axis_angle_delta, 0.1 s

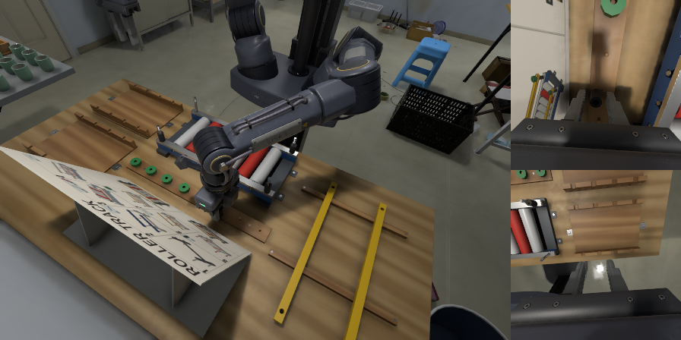R 423 -382 1060, 0 0 -100, 3 -100 0, 34. L 642 81 829, 0 0 -100, -100 -2 0, 34. Camera 878 279 1372, -57 -27 -77, -50 86 7

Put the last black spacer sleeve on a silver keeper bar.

right position: 0.0 0.0 0.0
left position: 0.0 0.0 0.0; rotation: 0.06 0.13 0.99 0.5; gripper: 0.0
